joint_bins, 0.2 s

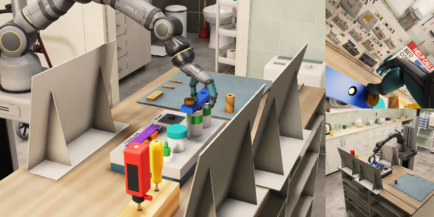R joints -22 47 -29 71 14 31 14, 665 29 181, 0 1 -100, 97 -26 0, 38, tips 20 16 104, 20 67 106, 5 66 106. Torso joints 583. Base. Camera 1128 -1123 689, -42 82 -39, 89 45 -1

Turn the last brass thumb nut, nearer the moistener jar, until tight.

129 124 129 134 128 125 125 106 126 128 128 128 128 128 128 128 128 128 128 128 128
